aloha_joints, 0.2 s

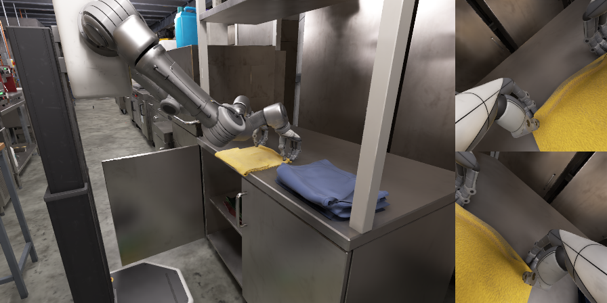R joints 38 20 -43 70 19 -60 40, 740 -144 877, -6 -1 -100, 99 10 -7, 14, tips 16 34 134, 25 68 135, 6 61 136, -11 59 132. L joints 40 13 -44 66 16 -61 42, 742 84 877, -6 1 -100, -99 11 6, 7, tips 16 -37 134, 25 -61 136, 7 -59 136, -11 -61 131. Torso joints 892. Base. Camera 19 -987 1280, 42 85 -32, 89 -45 -2
[0.705, 0.235, -0.769, 1.151, 0.272, -1.057, 0.741, 0.07, 0.016, -0.037, 0.134, 0.025, -0.061, 0.136, 0.007, -0.059, 0.136, -0.011, -0.061, 0.131, 0.665, 0.340, -0.748, 1.225, 0.327, -1.049, 0.700, 0.14, 0.016, 0.034, 0.134, 0.025, 0.068, 0.135, 0.006, 0.061, 0.136, -0.011, 0.059, 0.132, 0.892, 0.000, 0.000, 0.000]

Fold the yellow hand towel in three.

[0.697, 0.237, -0.770, 1.159, 0.269, -1.063, 0.743, 0.00, 0.017, -0.042, 0.134, 0.025, -0.054, 0.135, 0.007, -0.053, 0.135, -0.011, -0.056, 0.131, 0.658, 0.341, -0.750, 1.231, 0.325, -1.055, 0.701, 0.06, 0.016, 0.038, 0.134, 0.025, 0.063, 0.135, 0.006, 0.055, 0.135, -0.011, 0.053, 0.132, 0.892, 0.000, 0.000, 0.000]
